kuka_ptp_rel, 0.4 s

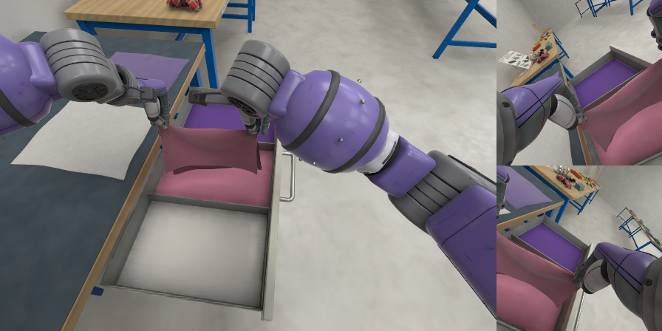R joints 85 13 -63 105 23 -103 68, 520 35 915, 0 0 -100, 100 -3 0, 0, tips 12 47 121, 21 42 123, 4 57 127, -12 47 122. L joints 110 66 -92 117 51 -62 60, 525 237 914, 0 0 -100, -100 4 0, 0, tips 18 -41 123, 17 -54 124, 4 -47 126, -12 -47 122. Torso joints 407. Base. Head 6 54. Camera 167 7 1276, 58 6 -81, 10 -99 0

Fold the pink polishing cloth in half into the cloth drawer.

R: PTP_REL {A1 -3.50, A2 0.59, A3 -2.23, A4 0.23, A5 -3.22, A6 2.43, A7 1.42}
L: PTP_REL {A1 -4.43, A2 0.56, A3 -1.10, A4 0.25, A5 -5.33, A6 2.92, A7 2.66}
